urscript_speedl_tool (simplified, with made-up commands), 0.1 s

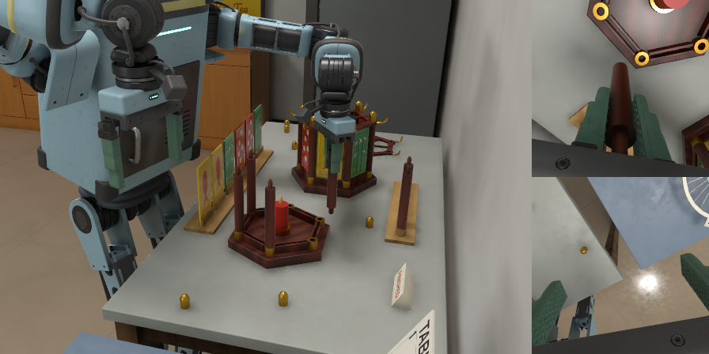R -172 318 736, 0 100 0, -54 0 -84, 110. L 152 489 1134, 2 100 -1, -34 1 94, 21. Base. Camera 690, 0 42 91, 100 0 0

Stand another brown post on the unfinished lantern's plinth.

right: speedl(in_tool([0.000, 0.000, 0.000, 0.00, 0.00, 0.00]), a=5)
right: rq_move(0)
left: speedl(in_tool([0.176, -0.137, 0.038, -0.02, 0.07, 0.50]), a=5)
left: rq_move(255)
set_base([0.000, 0.000, 0.00])
